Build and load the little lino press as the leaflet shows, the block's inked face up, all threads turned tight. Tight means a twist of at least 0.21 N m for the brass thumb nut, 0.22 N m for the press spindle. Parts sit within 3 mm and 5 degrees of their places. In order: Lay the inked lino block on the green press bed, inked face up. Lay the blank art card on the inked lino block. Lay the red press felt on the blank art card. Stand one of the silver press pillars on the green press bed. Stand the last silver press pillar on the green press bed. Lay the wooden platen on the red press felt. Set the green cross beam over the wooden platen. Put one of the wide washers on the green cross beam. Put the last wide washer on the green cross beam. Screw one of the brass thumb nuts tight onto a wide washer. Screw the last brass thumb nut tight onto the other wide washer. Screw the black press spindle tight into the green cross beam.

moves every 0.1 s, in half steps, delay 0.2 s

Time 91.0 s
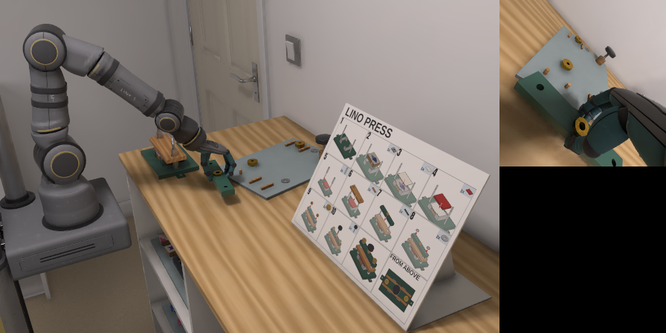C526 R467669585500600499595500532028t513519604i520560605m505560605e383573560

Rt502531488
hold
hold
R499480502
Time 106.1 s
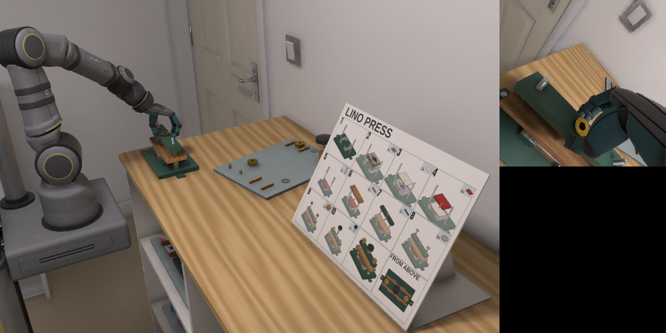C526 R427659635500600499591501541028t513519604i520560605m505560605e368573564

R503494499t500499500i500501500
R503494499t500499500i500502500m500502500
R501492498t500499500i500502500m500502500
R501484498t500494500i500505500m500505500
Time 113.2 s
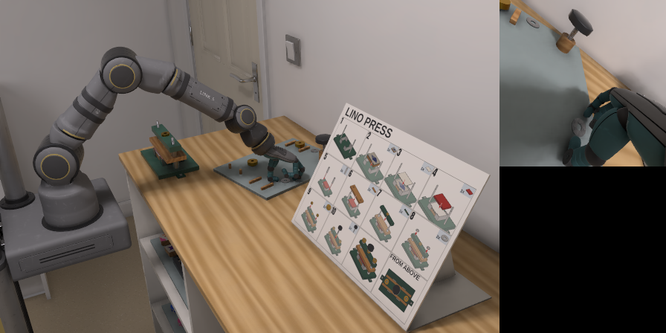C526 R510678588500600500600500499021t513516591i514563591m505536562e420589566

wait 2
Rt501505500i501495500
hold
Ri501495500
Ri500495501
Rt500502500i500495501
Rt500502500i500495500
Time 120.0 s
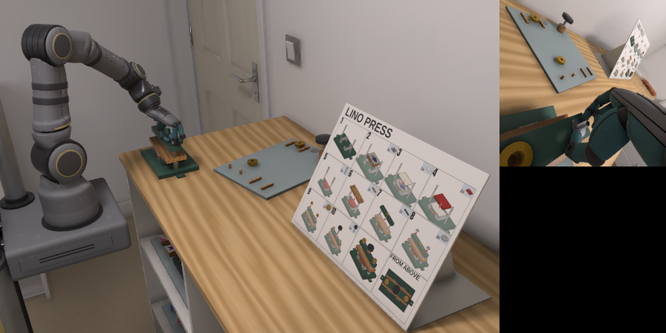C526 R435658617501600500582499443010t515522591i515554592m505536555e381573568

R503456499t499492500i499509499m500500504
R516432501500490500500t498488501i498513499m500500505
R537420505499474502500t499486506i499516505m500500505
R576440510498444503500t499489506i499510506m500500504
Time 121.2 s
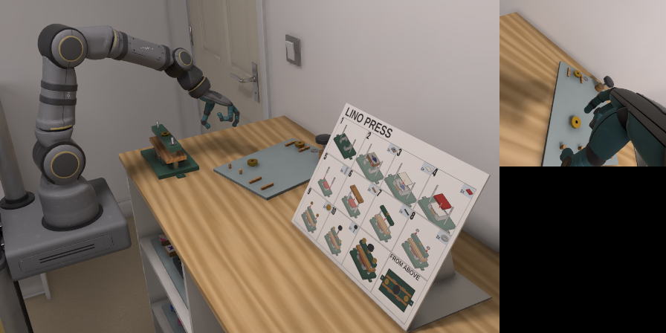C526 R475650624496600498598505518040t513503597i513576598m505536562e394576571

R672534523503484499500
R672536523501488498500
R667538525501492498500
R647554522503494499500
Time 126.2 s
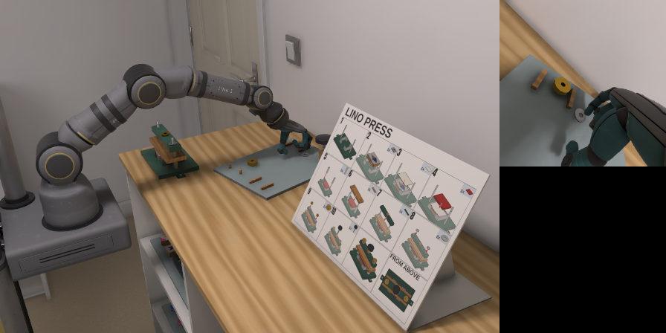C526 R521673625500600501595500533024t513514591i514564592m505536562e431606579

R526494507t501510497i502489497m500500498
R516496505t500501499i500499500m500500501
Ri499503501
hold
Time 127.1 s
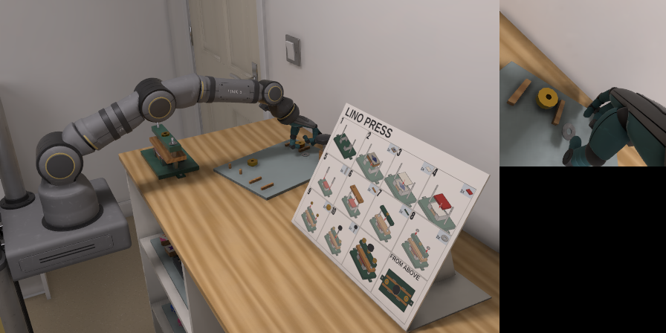C526 R527672627500600500595500533021t513516590i514563591m505536563e434613581

R501516498
R501522498
R501522498
R500520500
R500520500
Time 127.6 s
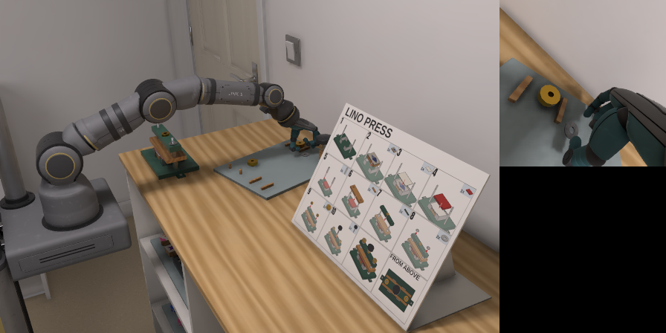C526 R527674627500600500595500533021t513516590i514563591m505536563e434614581

R500516500
R501514498
hold
hold
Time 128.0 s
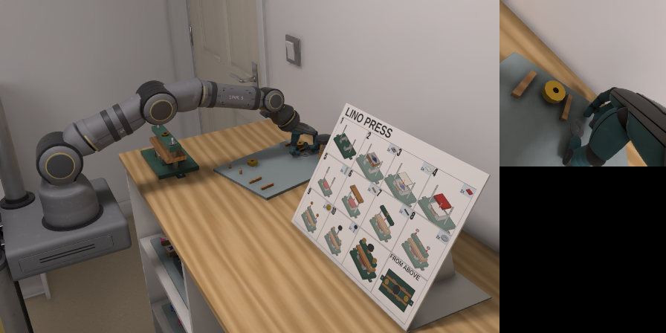C526 R527678627500600500595500533021t513516590i514563591m505536563e434615582

hold
Rt500502500i500498500
Rt501504500i501495500
hold
Rt501504500i501496500
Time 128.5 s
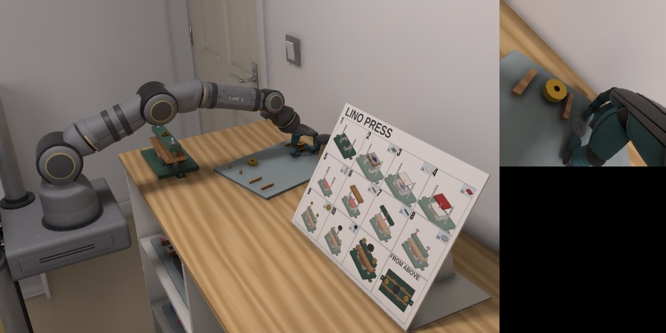C526 R527678627500600500595500533018t513517590i514561591m505536563e434616582

Ri500496501
Ri500496501
Rt500502500i500496500
R498500499t500503500i500495500
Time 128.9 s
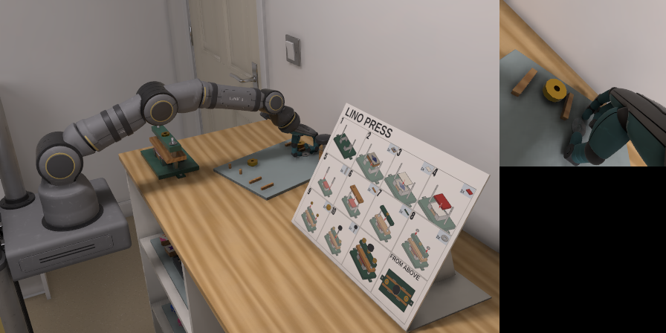C526 R527678627500600500595500533011t514522590i515555592m505536563e434616582

Rt500503500i500495500
Rt500501500i500499500m500500499
Rt500503499i501497498m500500498
Rt500503498m500500497
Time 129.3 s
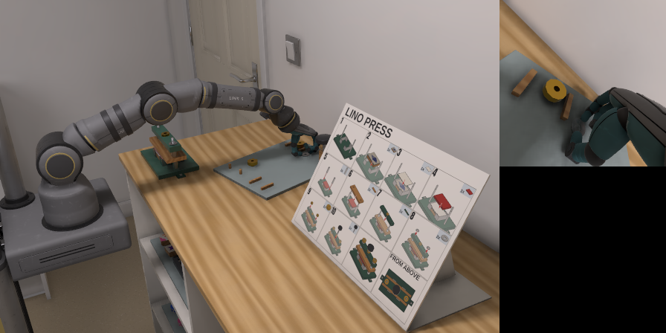C526 R527678627500600500595500533010t514522591i515553592m505536563e434615582

R500500500t501504498i501495498m500500497
R500492500m500500497
R501484498m500500497
R501476498
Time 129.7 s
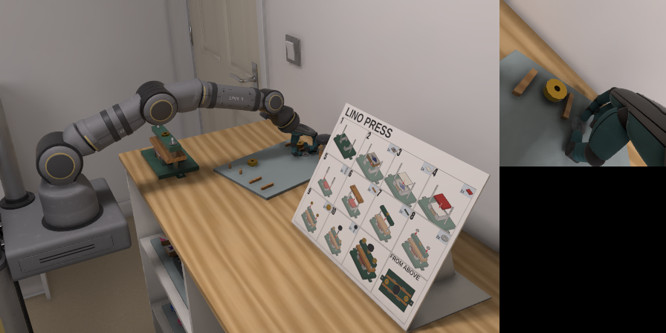C526 R527678627500600500595500533009t515523591i515554592m505536559e434615582

R497468498500498500500t500504499m500500497
R475460498500496500500
R446456496500490500500e469420471
R403458493500484500500m500501499
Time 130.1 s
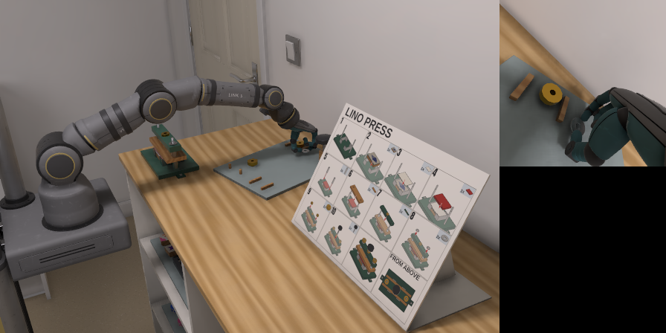C526 R525673627500600500594500534009t515523591i515554592m505536555e433613581

R367466490500480500500
R342472488500476500500
R331474491499474502500
R327474500501472503500
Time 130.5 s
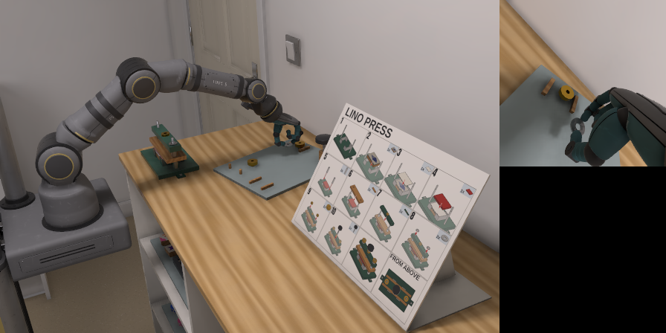C526 R509668626501600500591499542010t515523591i515554592m505537554e423594574

R330472511501472503500
R334468528499472502500
R339464543499472502500
R345460558499472502500
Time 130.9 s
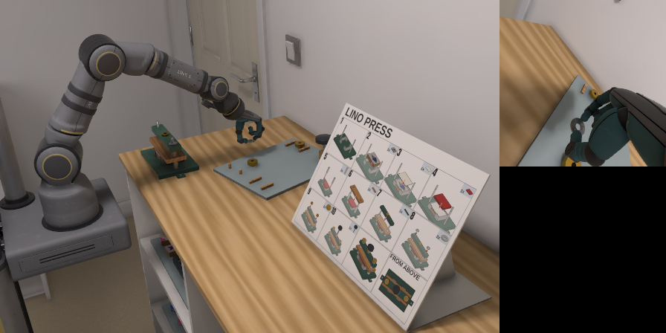C526 R482663628501600500583499555010t515523591i515554592m505537554e406580569

R350458569499472502500
R352456574499472502500
R352456574499472502500
R349456568499472502500
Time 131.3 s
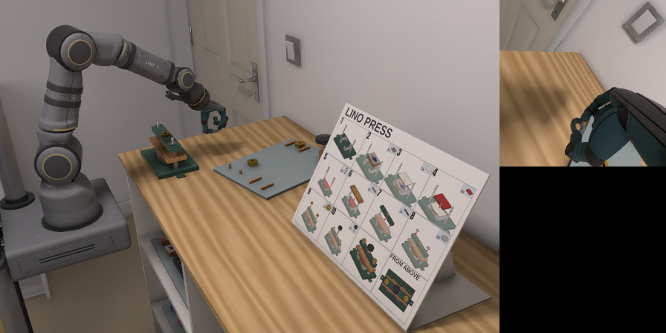C526 R458657638501600500574499567010t515523591i515554592m505537554e391574568

R345460558501472503500
R347464548501474503500
R359472536501476503500
R395494524500482500500
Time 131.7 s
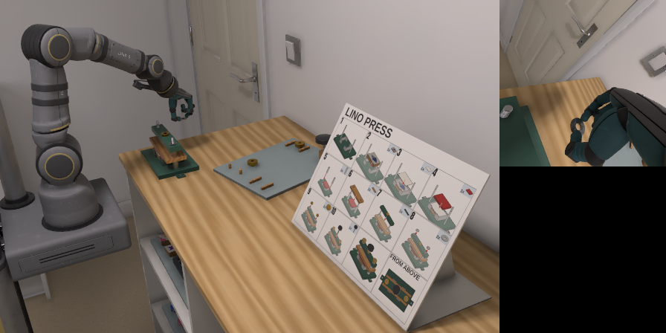C526 R433650648501600500563500577010t515523591i515554592m505537554e379573566

R437516514
R470524507
R489518503
R497510501501498503500
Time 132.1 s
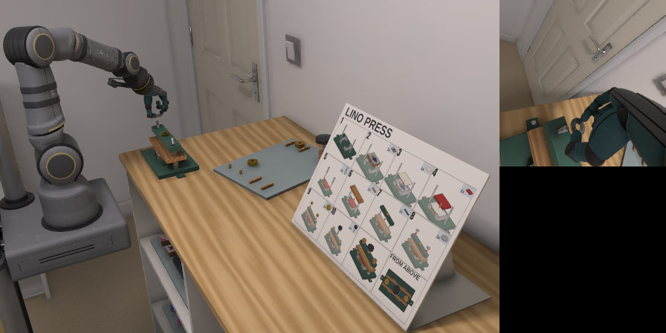C526 R420651651501600500557500582010t515523591i515554592m505537554e374573564

hold
hold
Rt499504497
hold
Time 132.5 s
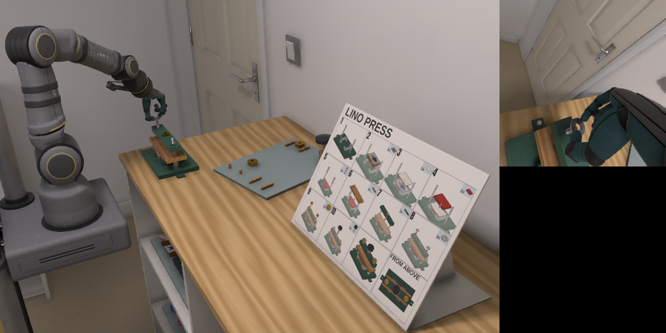C526 R419652652500600500556500583010t515523591i515554592m505537554e374573565

hold
hold
hold
R506500499
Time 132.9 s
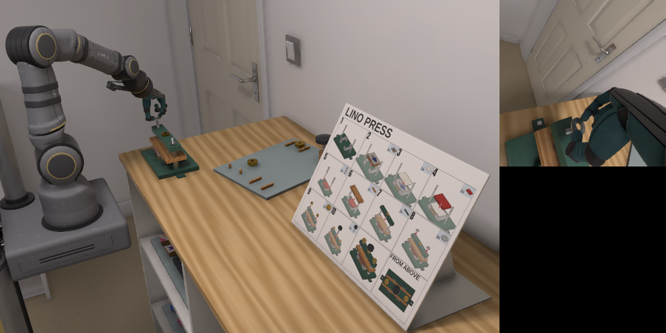C526 R419652652500600500556500583010t514523590i515554592m505537554e374573565

hold
hold
hold
hold
R501500498507500497500
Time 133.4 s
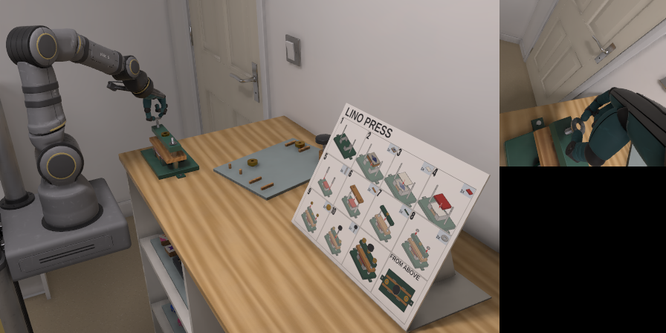C526 R420652652500600500556500583010t514523590i515554592m505537554e375573565

R499500497510500495500
R500502496510500495500
R500506496
R501506498504500498500
R503508499
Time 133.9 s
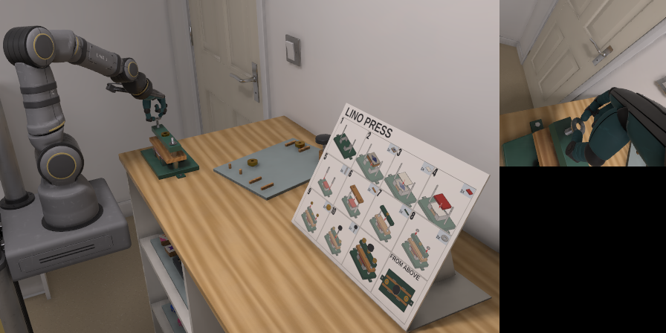C526 R419652651502600504556495582010t514523590i515554592m505537554e373573564

R503508499
R503508499
R501510498
R501512498
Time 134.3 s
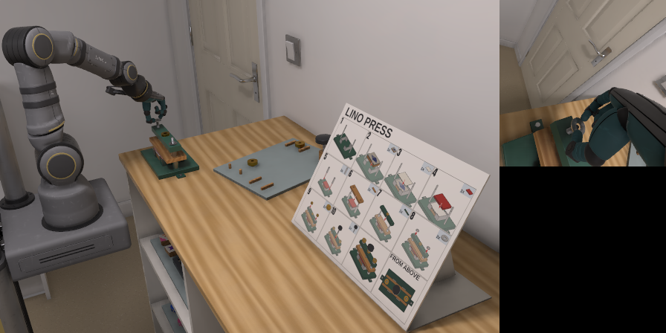C526 R420654651503600506556494582010t514523590i515554592m505537554e373573564

R501514498
R503516499
R503516499
R503514499
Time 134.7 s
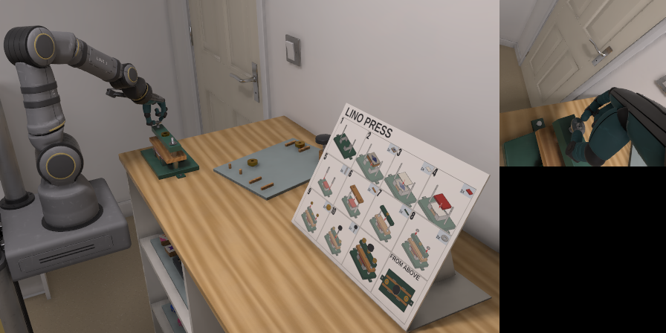C526 R419656651503600506556494582010t514523590i515554592m505537554e374573565

R501512498
hold
hold
hold
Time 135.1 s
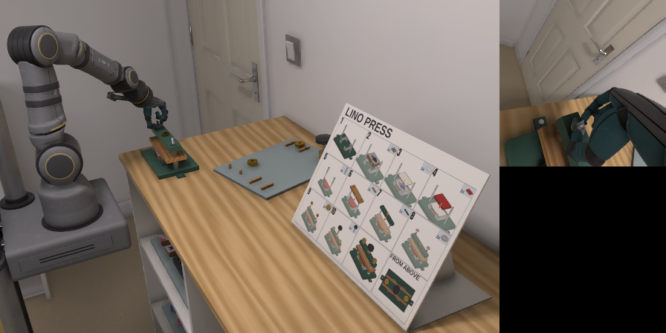C526 R420658651503600506556494582010t514523590i515554592m505537554e375573566

hold
Rt500502499i501496498
R503498499t500501500i500498500
R503496499t500499500i500501500
R503492499t500498500i500502500
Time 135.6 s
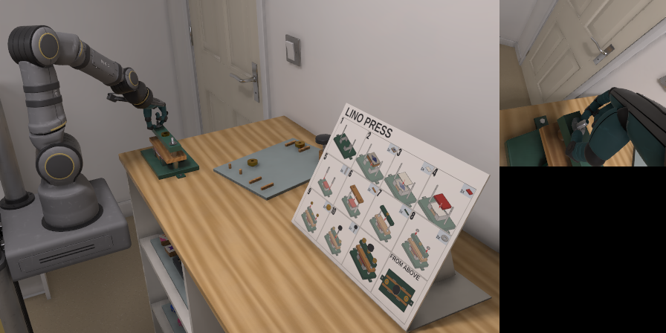C526 R419658651503600506556494582010t515523591i515554592m505537554e375573566

R503476499t500497500i500503500
R503458499t499493501i499507499m500499503
R501444498t499495500i499507499m500500505
R500442500m500500505
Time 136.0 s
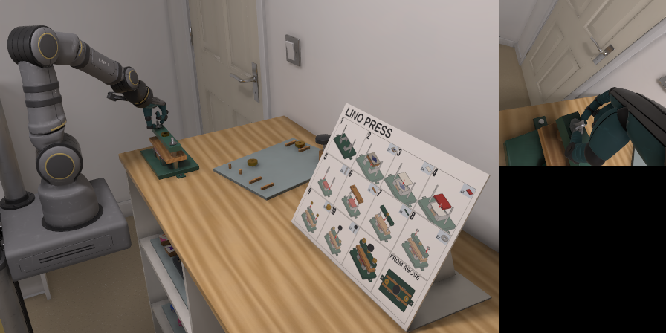C526 R420656651503600506556494582013t514521591i515557592m505537555e374573565

R500456500m500500504
Rm500500503
hold
hold
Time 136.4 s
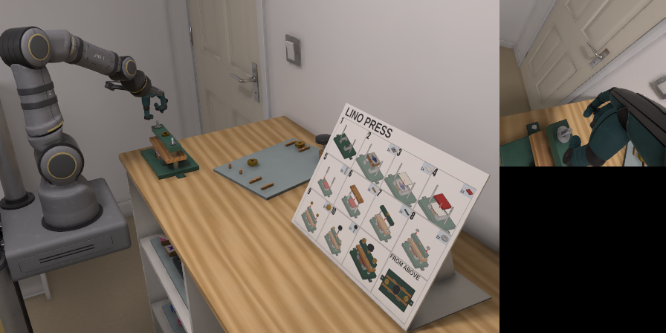C526 R419648652503600506556494582020t513517591i514563592m505537561e370573562

Rm500500501
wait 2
Rt500498503i500503504m500500503
Rt501492510i501511511m499504519
Rt501482513i503520513m499524537
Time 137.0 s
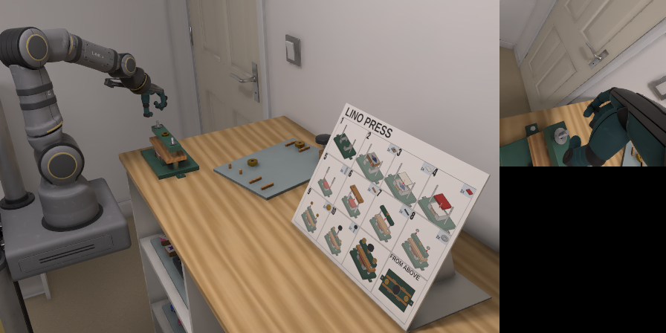C526 R419648652503600506556494582021t513516591i514564593m505537563e370573562

Rt499477509i504521507m500544537
Rt500483503i504513501m501544522
Rt499491500i504505499m501531506
Rt499496499m501515500
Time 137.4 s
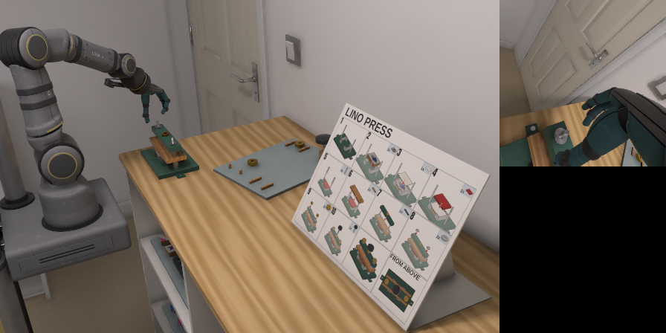C526 R419648652503600506556494582075t514494604i518588604m505574605e370573562

hold
hold
R521502497500504500500t500502501i500494501m500497500
R544506494500508500500t500508501i500488501m500491500
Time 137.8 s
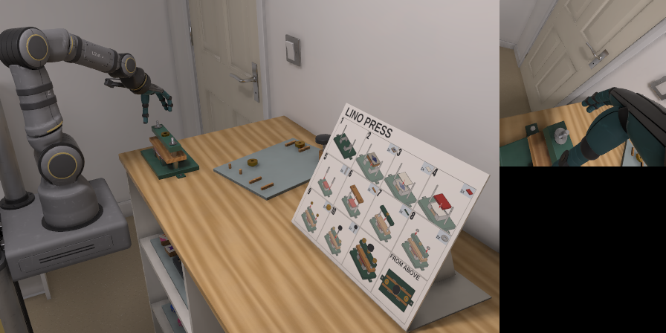C526 R419648652503600506556494582080t513490603i520589604m506589605e370573562

R578510492499514502500t500511501i500485501m500488500
R610514491499518502500t500511501i500487500m500488500
R638518488499524502500t500509500i500489500m500488500
R653522485500526500500t500506499i500495500m500490500
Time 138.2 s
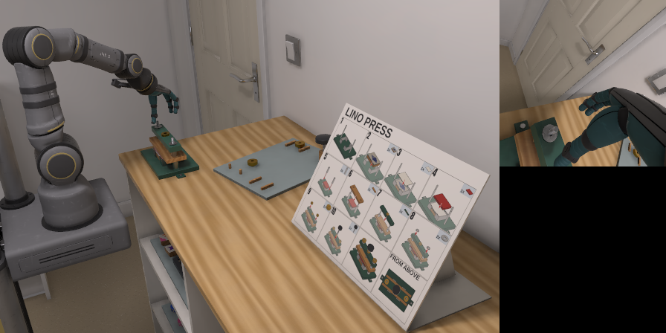C526 R429649651503600505561495579063t512499606i520573605m505577605e376572565

R662524484500528500500t500503498i500497500m500495500
R663524485500528500500t500507499m500497500
R664524483500530500500t500506500i500495500m500496499
R664524483498530499500t500501500i500499500m500499500
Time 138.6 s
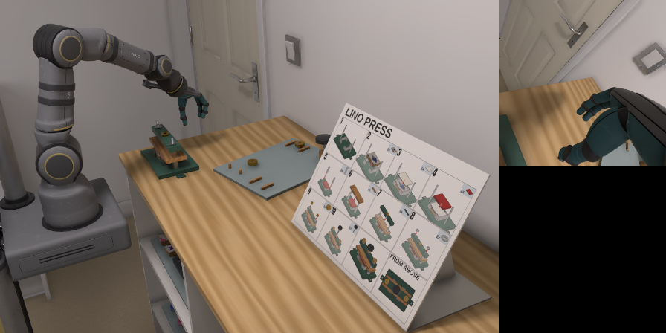C526 R456653648502600504573495568046t513509604i520567605m505568605e392575569

R664524483498530499500t500503500i500499500m500498500
R663524485498528499500t500502500i500502500m500501500
R663524485498528499500i500501500e597568530
R664524483498528499500
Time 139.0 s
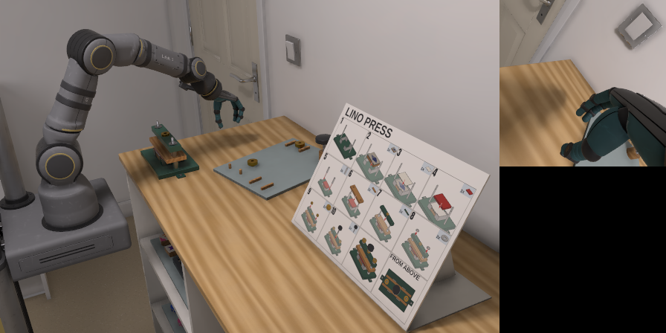C526 R479656646503600503582496557042t513511604i520566605m505566605e408582575

R664524483498530499500
R662524484499528497500
R648524487499526497500
R632524489499524497500
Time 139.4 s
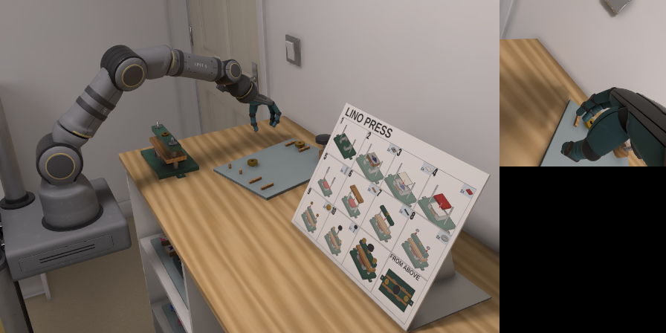C526 R505660644503600501590497544042t513512604i520566605m505567605e423596580

R598530491501518498500
R560536495
R528532496
R513522499
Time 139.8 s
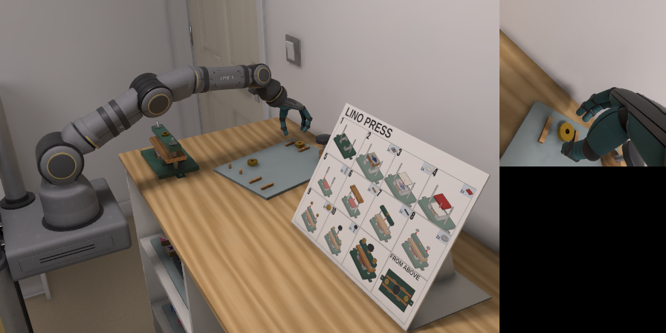C526 R522665642503600501594497534042t513512604i520566605m505567605e432615586

R506512499
hold
hold
hold
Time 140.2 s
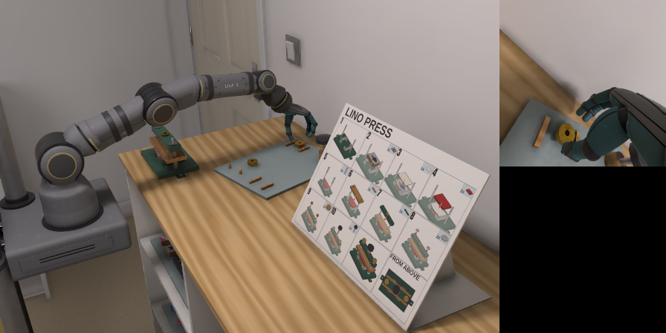C526 R524668642503600501594496533042t513512604i520566605m505567605e433618587

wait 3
R498498499
hold
R498498499
hold
hold
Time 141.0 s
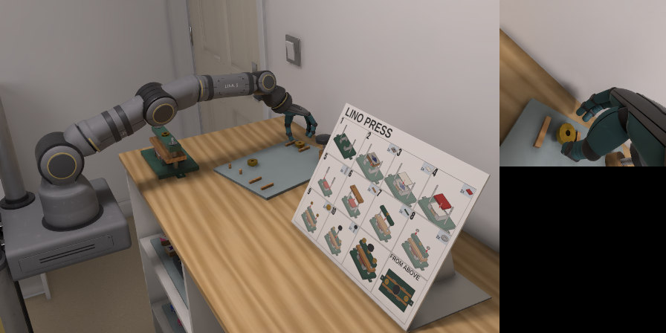C526 R524668642504600501594496533042t513512604i520566605m505567605e433618587

R500508500
R500518500
R501526498
R501526498
R499522497
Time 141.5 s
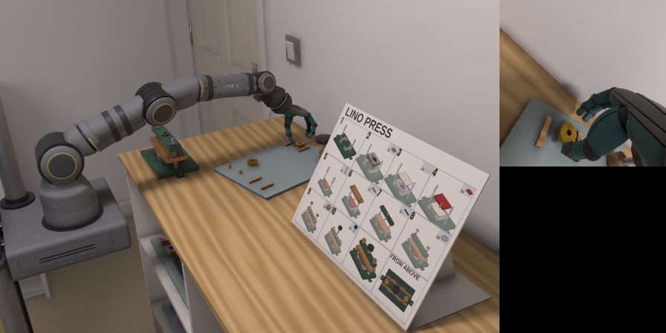C526 R524669642504600501594496533042t513512604i520566605m505567605e433618587

R501518498
hold
hold
R500500500
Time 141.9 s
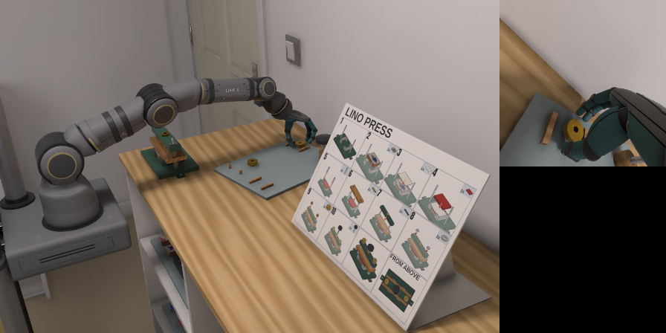C526 R524673642504600501594496533042t513512604i520566605m505567605e433619587

hold
hold
Rt500505500i500495500m500495500
hold
Rt500505500i500495500m500495500
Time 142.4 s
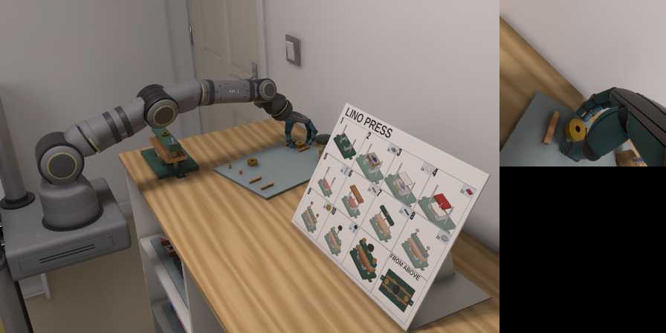C526 R524674642504600501594496533040t513513604i520565605m505566605e433619587

Rt500504500i500495500m500495500
Rt500504500i500495500m500495500
Rt500504500i500495500m500495500
Rt500504500i500495500m500495500
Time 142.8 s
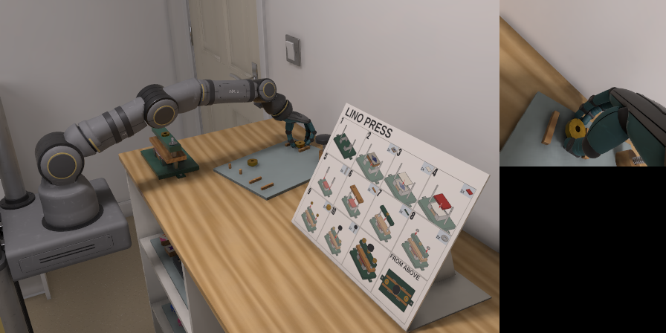C526 R524674642504600501594496533028t513518605i520558605m505559605e433619587

Rt500501500i500499500m500500501
Rt500505499i499498499m500499499
Rt501509498i499497499m500497498
Rt501512497i499495499m500495498
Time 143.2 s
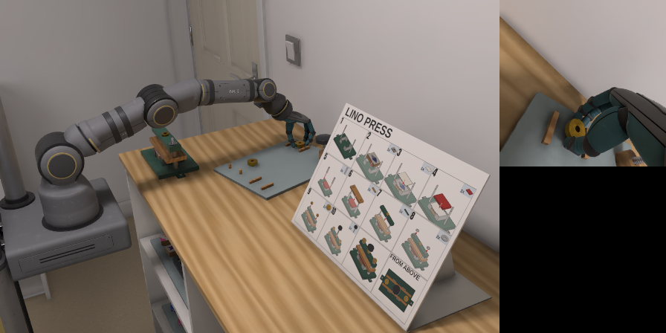C526 R524673642504600501594496533025t513519605i520557605m505557606e433619587

hold
R498488499i499494498m500494498
R496468500i499493498
R476452501500496500500
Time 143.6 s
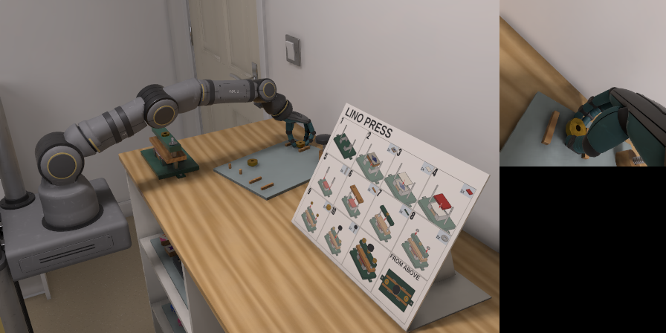C526 R524673642504600501594496533023t513521604i520557605m505557605e433619587

R439444504500488500500
R399446507500480500500
R364450509499474502500
R344456511499470502500
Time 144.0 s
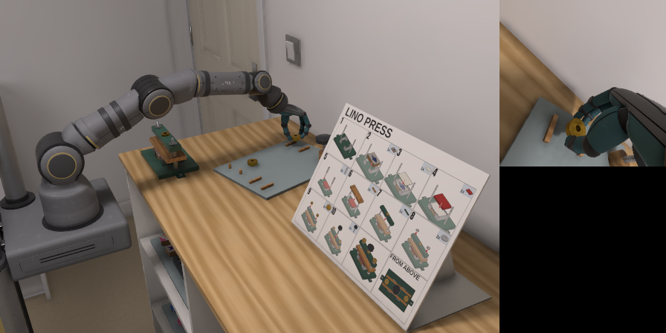C526 R517666643504600501593496538023t513520604i520556605m506557605e429607584

R335460510499468502500
R330462511499468502500
R327462512499468502500
R329462513499466502500
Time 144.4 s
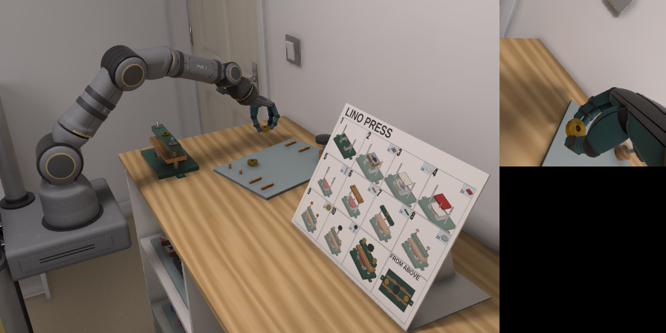C526 R492659645504600502585496552023t513520604i520556605m506556605e415588577

R330462511499466502500
R332462512499466502500
R331462514499466502500
R331462514499466502500
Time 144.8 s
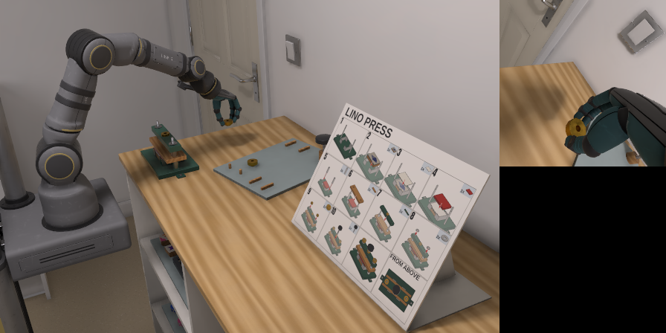C526 R465653648503600502574496567023t513520604i520556605m506556605e399577571

R331462514499466502500
R333464513499466502500
R339466515499468502500
R360478511500472500500
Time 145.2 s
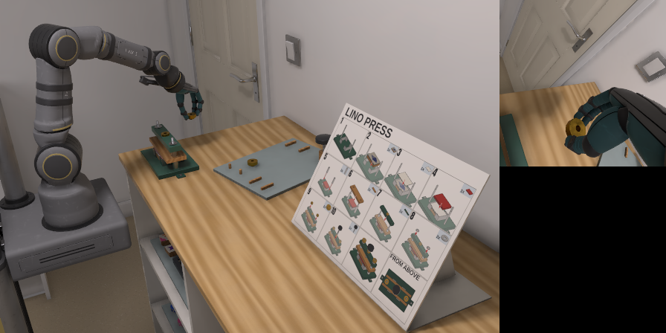C526 R435646650503600502559496580023t513520604i520556605m506556605e381573566

R402498509502480501500
R445516505
R476520504501494503500
R492514502
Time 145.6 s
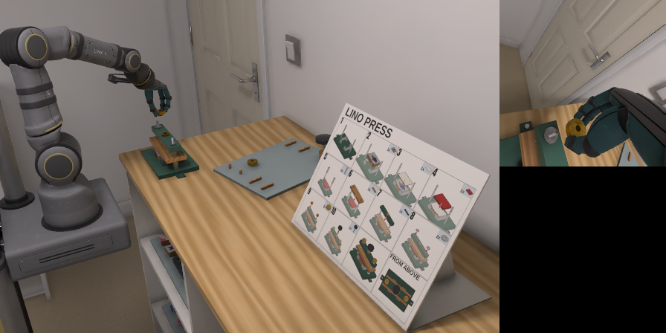C526 R420646651503600503551496586023t513520604i520556605m506556605e369573563

R497508501
hold
hold
hold
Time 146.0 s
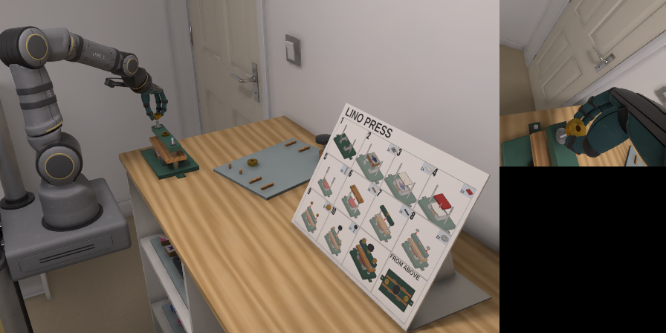C526 R419648652502600503550496587023t513520604i520556605m506556605e370573564

hold
hold
R503498499
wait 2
R504502500499500502500
R504504500497500501500
R503506499t500511498i500495499
R503508499
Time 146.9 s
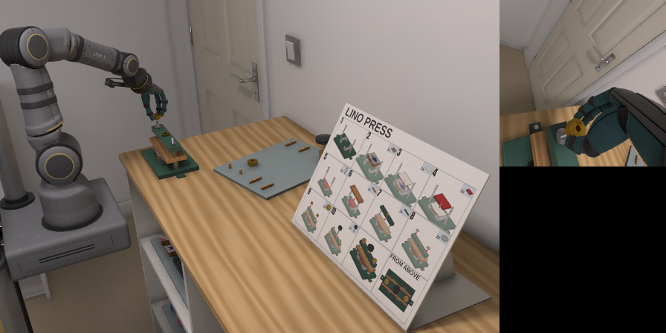C526 R419648652502600503550497587023t513520604i520556605m506556605e371573564

hold
R503506499
R501506498
R501506498
